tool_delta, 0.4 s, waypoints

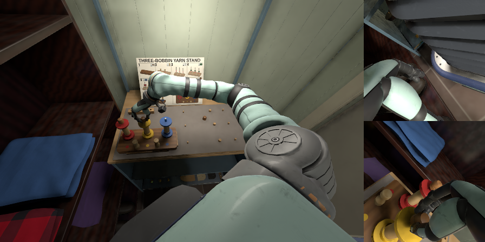R -160 437 361, -1 100 0, -100 -1 -9, 15, tips 11 24 104, 20 49 105, 6 55 106. L -212 970 -207, 4 96 -28, 13 -28 -95, 81, tips 13 10 103, 18 -89 104, 3 -90 105. Base. Head -36 48. Camera 1437, 3 77 63, 100 -3 0

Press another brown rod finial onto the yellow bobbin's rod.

R500501501500500497503t500499500i500502500m500501500 L500500500t500500500 B500500500
